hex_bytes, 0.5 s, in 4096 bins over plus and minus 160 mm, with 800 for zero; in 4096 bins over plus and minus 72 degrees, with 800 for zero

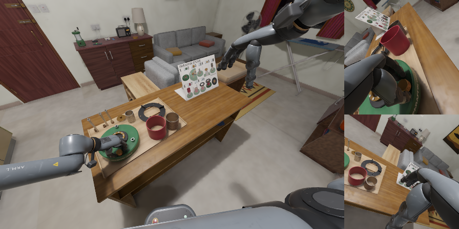R 195 175 336, 0 100 0, -36 0 93, 96, tips 17 -13 122, 29 106 123, 6 107 125, -18 107 121. L -280 573 272, 0 100 -1, -62 -1 -79, 37, tips 17 -20 124, 26 -74 125, 6 -73 124, -13 -40 67. Camera 660, 0 73 68, 100 0 0

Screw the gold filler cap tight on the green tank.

7FF8008008008008000008008008008008008008008008008008008007F97FC8048017FF3F89BD800800800800800800800800800800800800
